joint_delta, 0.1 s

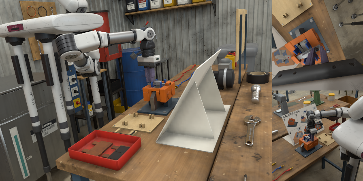R joints 66 113 -76 122 -64 90 164, 619 2 135, 0 -1 -100, -96 26 0, 17. Torso joints 580. Base. Camera 1107 -962 400, -49 82 -28, 87 48 -11

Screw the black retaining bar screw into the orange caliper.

R495480508500487517427507 B500500500
